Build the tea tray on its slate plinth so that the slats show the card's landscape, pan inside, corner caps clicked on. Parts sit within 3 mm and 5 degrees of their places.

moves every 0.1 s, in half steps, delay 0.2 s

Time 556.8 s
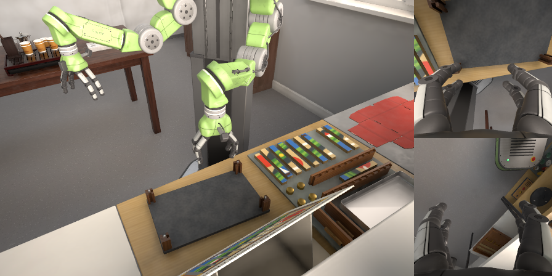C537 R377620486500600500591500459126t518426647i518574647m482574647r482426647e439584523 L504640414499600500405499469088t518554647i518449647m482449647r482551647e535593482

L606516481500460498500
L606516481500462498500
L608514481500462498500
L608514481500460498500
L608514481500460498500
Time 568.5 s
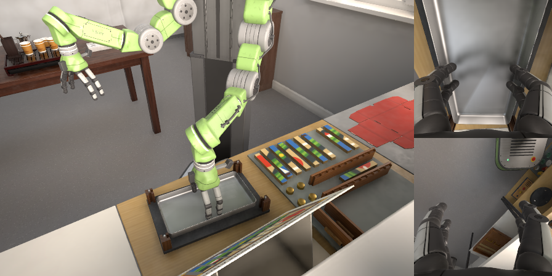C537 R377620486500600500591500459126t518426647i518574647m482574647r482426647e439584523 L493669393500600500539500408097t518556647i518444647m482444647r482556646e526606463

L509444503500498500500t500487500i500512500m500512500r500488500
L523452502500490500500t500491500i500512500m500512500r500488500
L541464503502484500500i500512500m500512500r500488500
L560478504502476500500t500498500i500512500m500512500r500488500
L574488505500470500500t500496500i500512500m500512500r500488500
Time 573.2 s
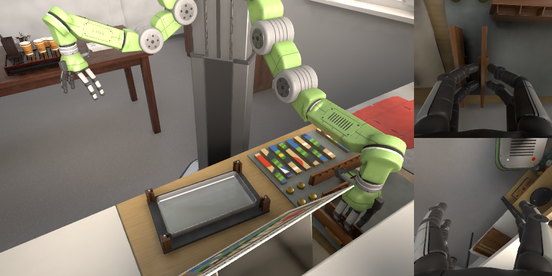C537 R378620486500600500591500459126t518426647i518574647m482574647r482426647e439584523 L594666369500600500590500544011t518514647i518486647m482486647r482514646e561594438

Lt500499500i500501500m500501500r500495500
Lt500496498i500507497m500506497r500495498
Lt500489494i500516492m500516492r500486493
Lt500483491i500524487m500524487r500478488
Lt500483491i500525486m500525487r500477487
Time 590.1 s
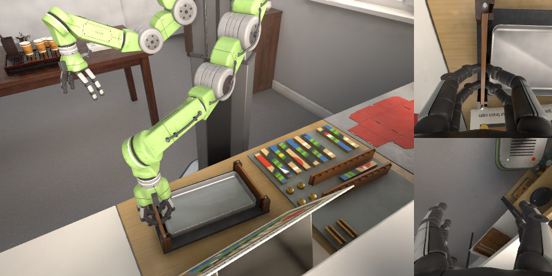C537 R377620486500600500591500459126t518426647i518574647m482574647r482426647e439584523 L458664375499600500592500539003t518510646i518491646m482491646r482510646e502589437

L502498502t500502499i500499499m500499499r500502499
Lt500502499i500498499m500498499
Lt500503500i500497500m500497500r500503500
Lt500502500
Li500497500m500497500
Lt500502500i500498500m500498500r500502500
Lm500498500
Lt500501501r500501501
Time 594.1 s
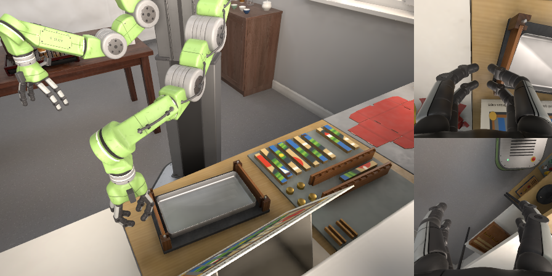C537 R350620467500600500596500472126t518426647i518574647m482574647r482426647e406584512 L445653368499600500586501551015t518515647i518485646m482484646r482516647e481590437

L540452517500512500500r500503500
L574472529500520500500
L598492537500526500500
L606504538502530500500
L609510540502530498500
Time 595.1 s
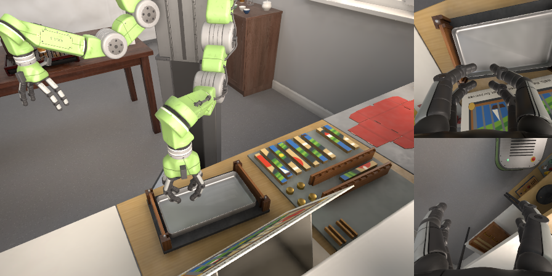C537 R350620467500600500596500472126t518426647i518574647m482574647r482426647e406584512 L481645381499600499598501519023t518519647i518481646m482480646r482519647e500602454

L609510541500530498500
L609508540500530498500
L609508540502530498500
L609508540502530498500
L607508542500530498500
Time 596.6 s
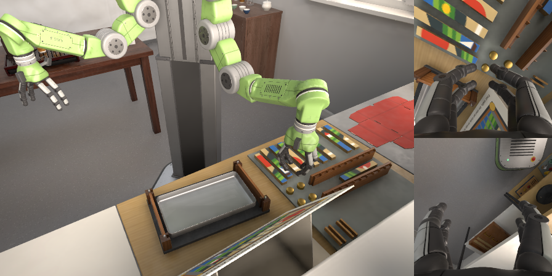C537 R350620467500600500596500472126t518426647i518574647m482574647r482426647e406584512 L567652412498600499580501441023t518519647i518481646m482480646r482519647e522603473

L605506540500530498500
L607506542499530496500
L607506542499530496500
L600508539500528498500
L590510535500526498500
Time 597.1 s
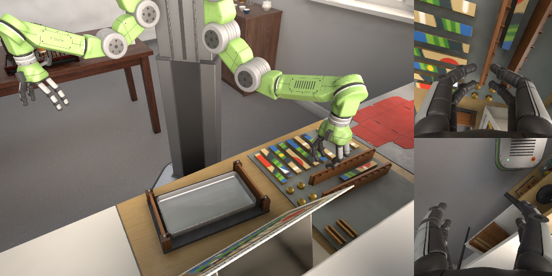C537 R350620467500600500596500472126t518426647i518574647m482574647r482426647e406584512 L595654422499600500561501421023t518519647i518481646m482480646r482519647e536599469

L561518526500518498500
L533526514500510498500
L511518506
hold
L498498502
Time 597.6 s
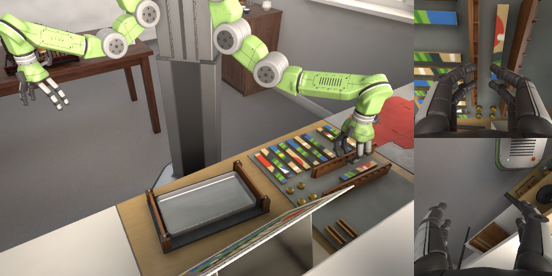C537 R350620467500600500596500472126t518426647i518574647m482574647r482426647e406584512 L615659429498600500545501411023t518519647i518481646m482480646r482519647e549595467

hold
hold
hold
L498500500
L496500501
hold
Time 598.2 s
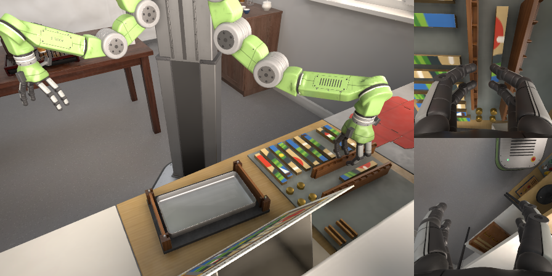C537 R350620467500600500596500472126t518426647i518574647m482574647r482426647e406584512 L615660429499600500545500411023t518519647i518481646m482480646r482519647e549595468

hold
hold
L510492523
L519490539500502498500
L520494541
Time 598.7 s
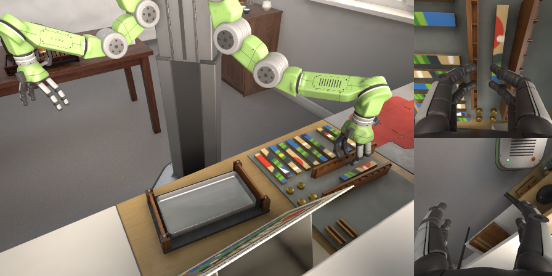C537 R350620467500600500596500472126t518426647i518574647m482574647r482426647e406584512 L615660429499600500545500410023t518519647i518481646m482480646r482519647e549595468

L516498532
L509498519
hold
hold
hold
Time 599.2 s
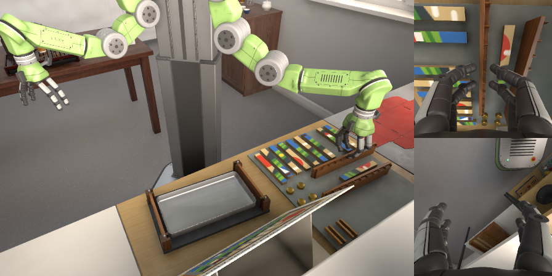C537 R350620467500600500596500472126t518426647i518574647m482574647r482426647e406584512 L619659437500600500544500410023t518519647i518481646m482480646r482519647e550595471

hold
L498514502
L498528502
L498534500
L498528500
L498516500
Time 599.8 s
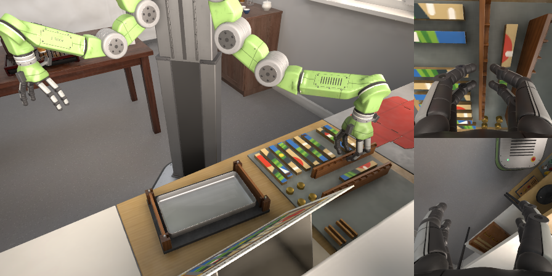C537 R350620467500600500596500472126t518426647i518574647m482574647r482426647e406584512 L619663437500600500544500410023t518519647i518481646m482480646r482519647e550596471

hold
hold
Lt500497500i500502500m500502500r500497500
Lt500495500i500504500m500504500r500494500
L498498502t500495500m500504500
Lt500495500i500504500m500504500r500495500
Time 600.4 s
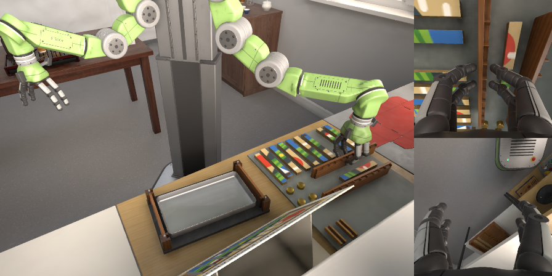C537 R350620467500600500596500472126t518426647i518574647m482574647r482426647e406584512 L619667437500600500544500410022t518519647i518481646m482481646r482519647e550596470

Lt500497500i500504500m500504500
Lt500494497i500508497m500508497r500491496
Lt500488495i500516493m500516493r500482492
Lt500486493i500519491m500519491r500479490
hold
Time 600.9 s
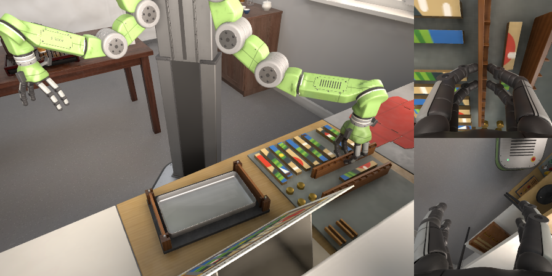C537 R350620467500600500596500472126t518426647i518574647m482574647r482426647e406584512 L619667437500600500544500410012t518513647i518485646m482485646r482513647e550597471

hold
Lt500487494i500520491m500520491r500480490
Lt500486493i500521490r500479489
L498494502
hold
Li500522489m500522489r500478489
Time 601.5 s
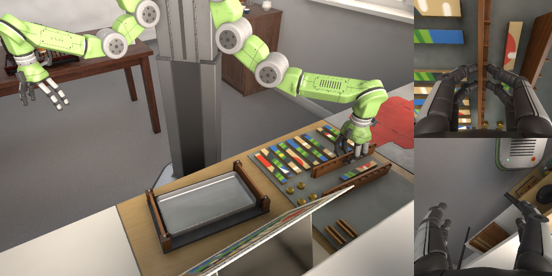C537 R350620467500600500596500472126t518426647i518574647m482574647r482426647e406584512 L619667437500600500544500410010t518512646i518486646m482486646r482512646e550597471

Lt500485493
hold
L500492500
L498468502
L496444501
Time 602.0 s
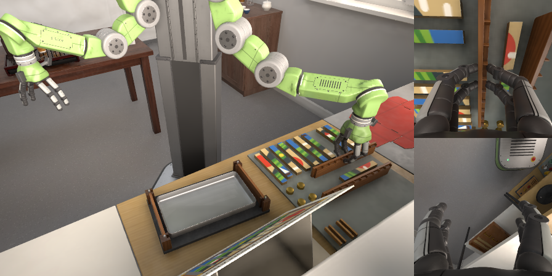C537 R350620467500600500596500472126t518426647i518574647m482574647r482426647e406584512 L619666437500600500544500410010t518512646i518486646m482486646r482512646e550597471

L477436498
L454442494
L425464489500502502500
L401484483
L391494481500502502500
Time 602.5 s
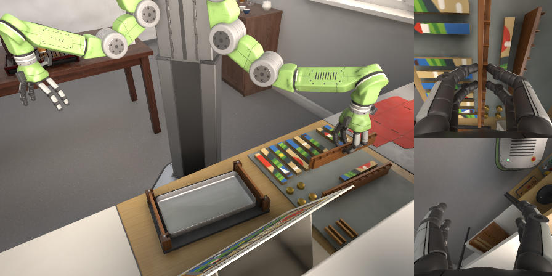C537 R350620467500600500596500472126t518426647i518574647m482574647r482426647e406584512 L613653435501600500544499410010t518512646i518486646m482486646r482512646e546596472

L389494481
L389494483
L389494483500502502500
L391496481
L391496481
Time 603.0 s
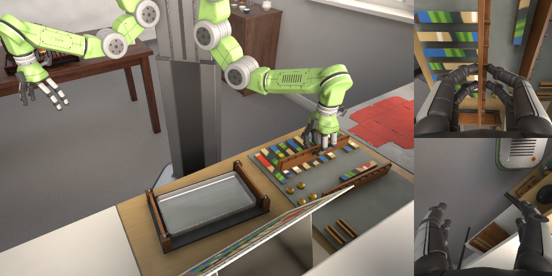C537 R350620467500600500596500472126t518426647i518574647m482574647r482426647e406584512 L584652431501600500543499410010t518512646i518486646m482486646r482512646e526601477

L391494481
L389494483500502502500
L389496483
L389496483
L391496483
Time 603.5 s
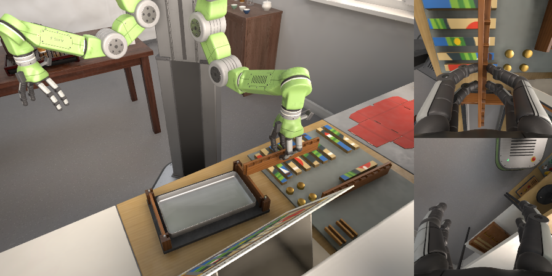C537 R350620467500600500596500472126t518426647i518574647m482574647r482426647e406584512 L555650425501600500542500409010t518512646i518486646m482486646r482512646e512603486

L391494481498502502500
L391494481
L391496483
L389496483
L389494483501502504500
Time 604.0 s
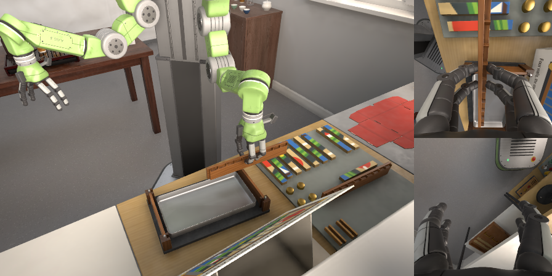C537 R350620467500600500596500472126t518426647i518574647m482574647r482426647e406584512 L526649420502600500541499409010t518512646i518486646m482486646r482512646e508604493

L391494483
L393494481
L397496482
L408498486500502502500
L433508492
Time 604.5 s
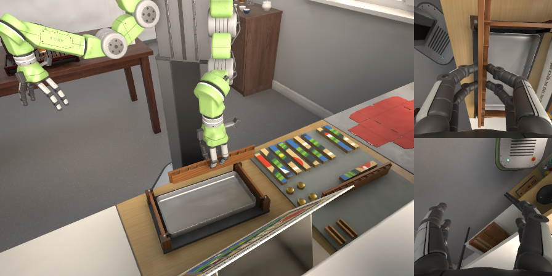C537 R350620467500600500596500472126t518426647i518574647m482574647r482426647e406584512 L497648415501600500540500408010t518512646i518486646m482486646r482512646e508605489

L460516495
L484512499
L496502501
hold
hold
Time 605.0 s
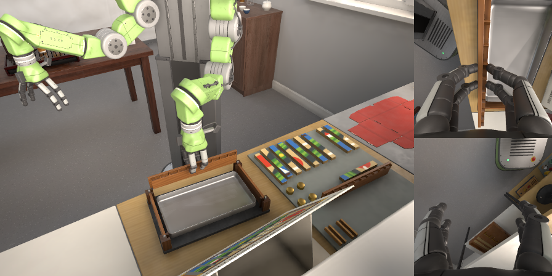C537 R350620467500600500596500472126t518426647i518574647m482574647r482426647e406584512 L485650413501600500539500408010t518512646i518486646m482486646r482512646e506607484

hold
hold
L502500502
L502502502
hold
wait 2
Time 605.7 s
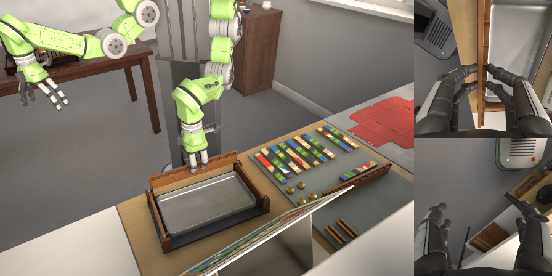C537 R350620467500600500596500472126t518426647i518574647m482574647r482426647e406584512 L485651413500600500539500408010t518512646i518486646m482486646r482512646e506607484

L502504502
L502510500
L502512500i500523488m500522489
L502512502
L500510502
L500508502
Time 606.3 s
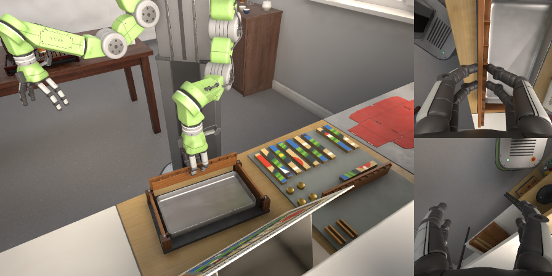C537 R350620467500600500596500472126t518426647i518574647m482574647r482426647e406584512 L485653413500600500539500408010t518512646i518486646m482486646r482512646e507607484

L500506502
L500506502
hold
L502500502
hold
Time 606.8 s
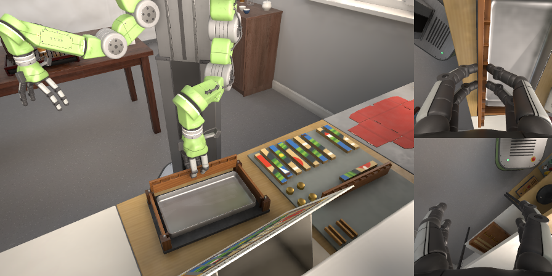C537 R350620467500600500596500472126t518426647i518574647m482574647r482426647e406584512 L485655413500600500539500408010t518512646i518486645m482486646r482512646e507608485

hold
L500516502
L500534502
L500536502
L500528500
L500520502
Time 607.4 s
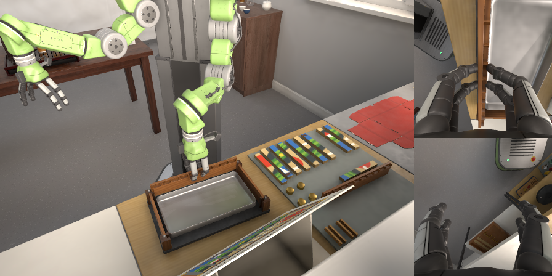C537 R350620467500600500596500472126t518426647i518574647m482574647r482426647e406584512 L485659413500600501539500408010t518512646i518486645m482486645r482512646e507609485

L502514502t500489495i500518492m500517493r500483493
L502506502t500496499i500506498m500506498r500494498
Lt500501500i500499500m500499500r500501500
Lt500501500i500499500m500499500
Lt500502500i500499500m500499500r500502500
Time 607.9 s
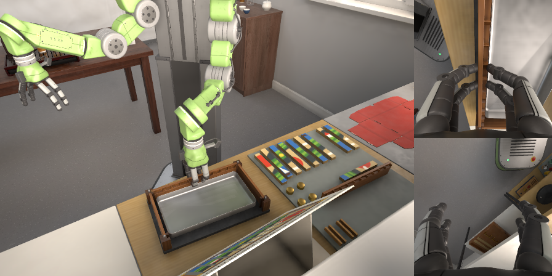C537 R350620467500600500596500472126t518426647i518574647m482574647r482426647e406584512 L485665413500600500539500408011t518513646i518486646m482486646r482512646e507610486

Lt500502500i500499500m500498500r500502500
Lt500503499i500498499m500498499r500503499
hold
Lt500501500r500501500
L500500502t500501501i500499501m500500501r500502501
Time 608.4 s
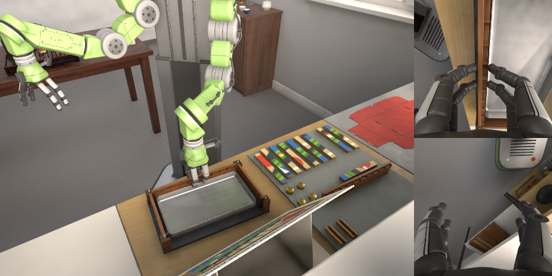C537 R350620467500600500596500472126t518426647i518574647m482574647r482426647e406584512 L485665412500600500539500408017t518516646i518483646m482483646r482516646e507610486

Lt500502501m500499501r500502501
Li500499501
hold
Lr500501500
hold
L502494502
L502470502500498500500
L510448500500492500500
L539452501500474500500
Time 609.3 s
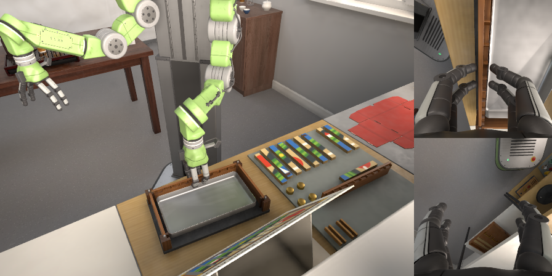C537 R350620467500600500596500472126t518426647i518574647m482574647r482426647e406584512 L485665413500600500539500408022t518519647i518481646m482481646r482519647e507610486

L569468502500454500500
L591486500500438500500
L603496498500430500500
L606500499502428500500
L606500499502428498500
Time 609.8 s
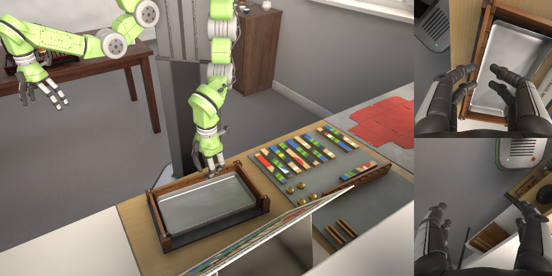C537 R350620467500600500596500472126t518426647i518574647m482574647r482426647e406584512 L498655412500600500565500424022t518519647i518481646m482481646r482519647e508609487

L606502499500428498500
L608502499500428498500
L608500501502428498500
L608500501502428498500
L606500499500428498500
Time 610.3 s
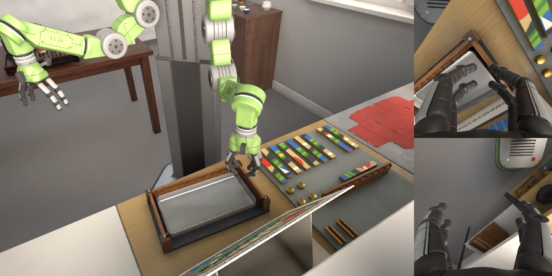C537 R350620467500600500596500472126t518426647i518574647m482574647r482426647e406584512 L526655412499600500598501481022t518519647i518481646m482481646r482519647e510610485

L606500499500428498500
L606500499502428498500
L608500499502426498500
L608500499500426498500
L606500501500428498500
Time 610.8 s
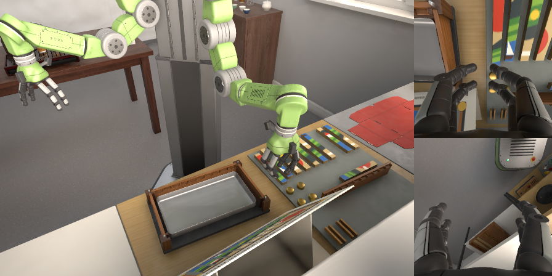C537 R350620467500600500596500472126t518426647i518574647m482574647r482426647e406584512 L554655411499600500589501546022t518519647i518481646m482481646r482519647e517609476

L604498502500430498500
L606498499500428498500
L604498500500428498500
L604498500500428498500
L604498500500428498500
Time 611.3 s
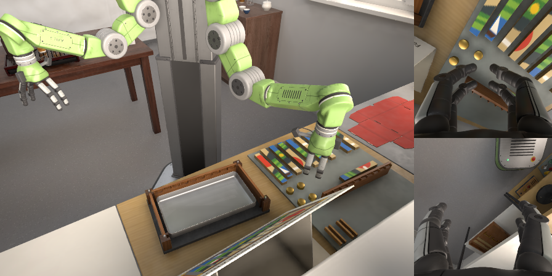C537 R350620467500600500596500472126t518426647i518574647m482574647r482426647e406584512 L582656410499600500541500591022t518519647i518481646m482481646r482519647e532606466

L604498500500430498500
L597500499500434498500
L585502499500440498500
L557512500497458496500
L531522501497478496500
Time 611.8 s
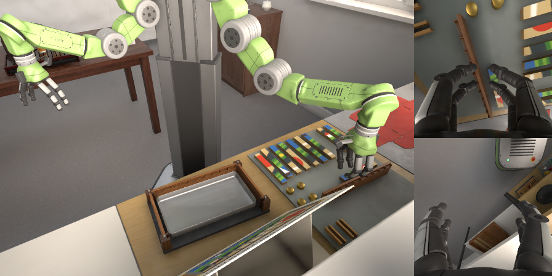C537 R350620467500600500596500472126t518426647i518574647m482574647r482426647e406584512 L610656410499600501477499597022t518519647i518481646m482481646r482519647e551596458

L511518502
L500504500500498498500
L498498500
hold
L500500502
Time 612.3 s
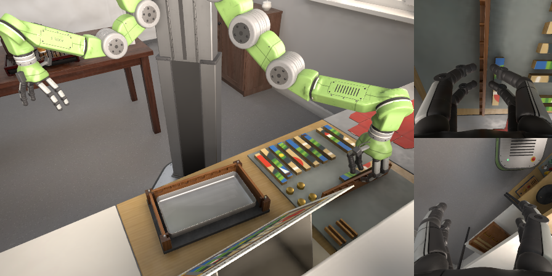C537 R350620467500600500596500472126t518426647i518574647m482574647r482426647e406584512 L619660410500600500457500590022t518519647i518481646m482481646r482519647e557590455

L500512502
L498526502
L496530503
L498526502
L498514502
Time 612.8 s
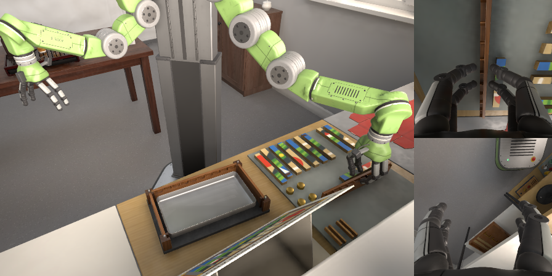C537 R350620467500600500596500472126t518426647i518574647m482574647r482426647e406584512 L619663409500600500457500590022t518519647i518481646m482481646r482519647e557590455

hold
L498498502
Lt500497500i500502500m500502500r500497500
Lt500495500i500504500m500504500r500495500
Lt500495500i500504500r500495500
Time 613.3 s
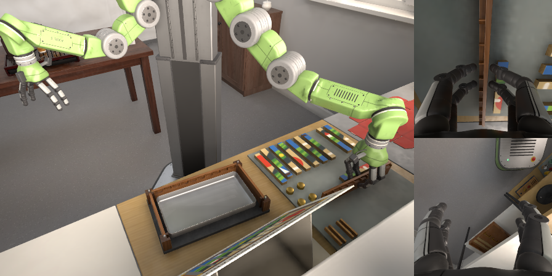C537 R350620467500600500596500472126t518426647i518574647m482574647r482426647e406584512 L619667410500600500457500590022t518519647i518481646m482481646r482519647e558590455

Lt500496500i500504500m500504500r500495500
Lt500498499i500503499m500503499r500496499
Lt500492496i500512495m500512495r500488494
Lt500486493i500521490m500520490r500479490
Lt500484492i500523489m500523489r500477488
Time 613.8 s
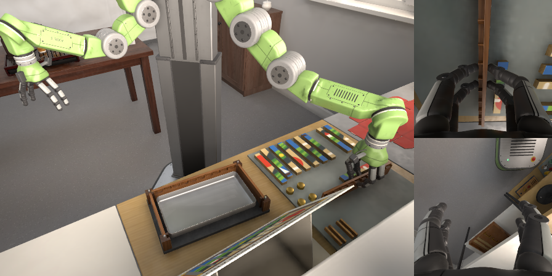C537 R350620467500600500596500472126t518426647i518574647m482574647r482426647e406584512 L619667410500600500457500590013t518514647i518485646m482485646r482514647e558590455

Lm500522490r500478490
Lt500485493
hold
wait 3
L498494502
hold
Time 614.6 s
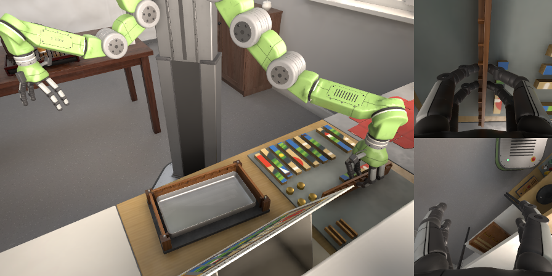C537 R350620467500600500596500472126t518426647i518574647m482574647r482426647e406584512 L619667410500600500457500590010t518513645i518486645m482486645r482513646e558590455

hold
hold
L496470503
L491444506500506500500
L466442514498522500500
L436458526500542500500
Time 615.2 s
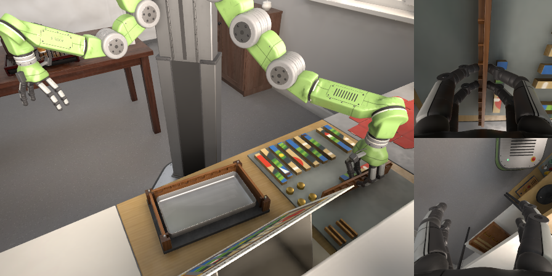C537 R350620467500600500596500472126t518426647i518574647m482574647r482426647e406584512 L619664410500600500457500590010t518513645i518486645m482486645r482513646e557591455

L411474534500556500500
L401484536500564502500
L397490537502568502500
L397490539502568502500
L397492539502568502500
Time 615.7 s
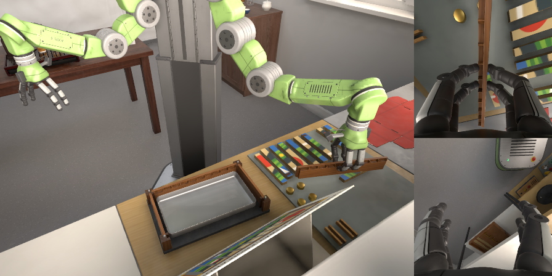C537 R350620467500600500596500472126t518426647i518574647m482574647r482426647e406584512 L604655415501600499488501599010t518513645i518486645m482486645r482513646e542603465

L397492539502568502500
L396490533502568502500
L395490525500570502500
L399490512500572502500
L402492499502572502500
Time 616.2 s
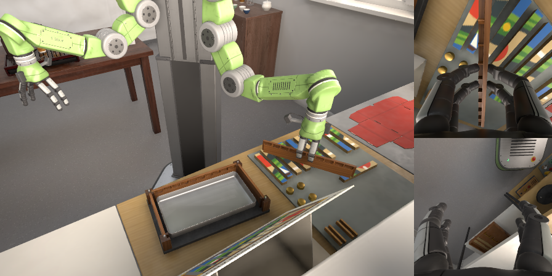C537 R350620467500600500596500472126t518426647i518574647m482574647r482426647e406584512 L575652426501600500554500584010t518513645i518486645m482486645r482513646e521609479

L407492480502572502500
L410490463500572502500
L415490446500570502500
L419490435500570502500
L424490426500570502500
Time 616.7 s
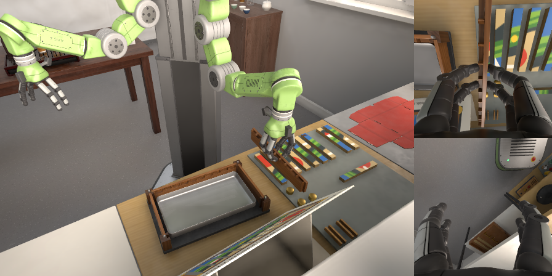C537 R350620467500600500596500472126t518426647i518574647m482574647r482426647e406584512 L549650423501600500594499533010t518513645i518486645m482486645r482513646e511609487

L425488422498568502500
L427488422498568502500
L427488422498568502500
L425488422498568502500
L425488424498566502500
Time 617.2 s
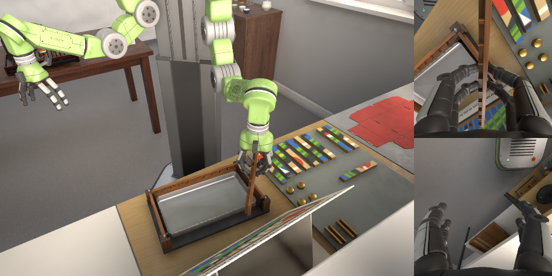C537 R350620467500600500596500472126t518426647i518574647m482574647r482426647e406584512 L529648404501600500596499471010t518513645i518486645m482486645r482513646e512606476

L427488424498566500500
L429488423498566500500
L435494432498560502500
L448504446498548502500
L468518467496530501500
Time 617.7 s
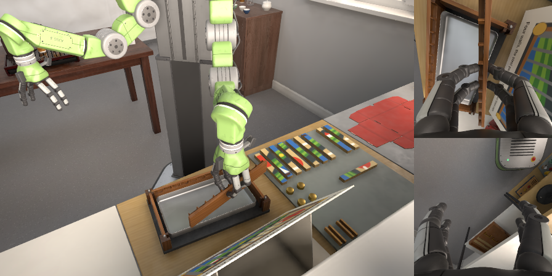C537 R350620467500600500596500472126t518426647i518574647m482574647r482426647e406584512 L509646383501600501561500421010t518513645i518486645m482486645r482513646e509600457

L485526484496516501500
L493520497
hold
hold
hold
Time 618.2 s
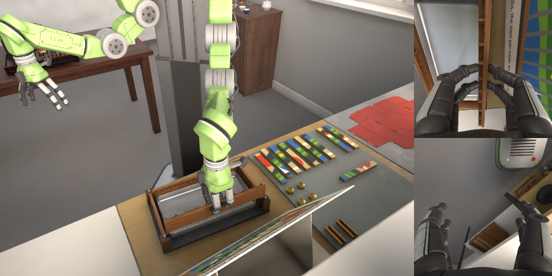C537 R350620467500600500596500472126t518426647i518574647m482574647r482426647e406584512 L501650374500600500539500408010t518513645i518486645m482486645r482513646e506599450

hold
hold
L502500502
hold
L502498502
hold
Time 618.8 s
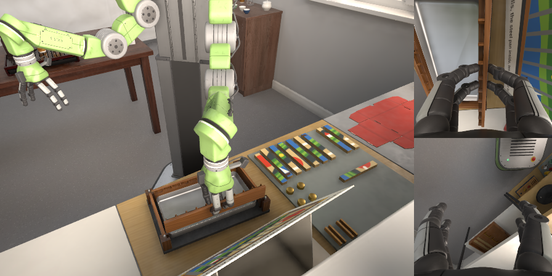C537 R350620467500600500596500472126t518426647i518574647m482574647r482426647e406584512 L501651374500600500539500408010t518513645i518486645m482486645r482513646e506599451

hold
L500504500
L500510500502500502500t500486494r500478489
L500512500
L500510502
L500510502
L500508502
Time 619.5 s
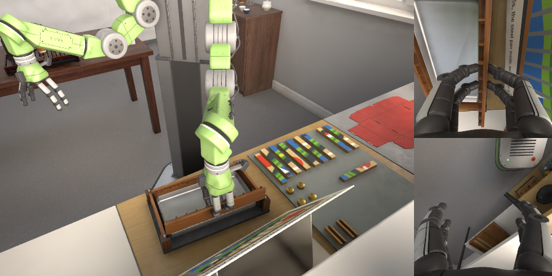C537 R350620467500600500596500472126t518426647i518574647m482574647r482426647e406584512 L501653374499600501539501408010t518513646i518487645m482486645r482513646e506599450

L500506502
L500506502
hold
hold
hold
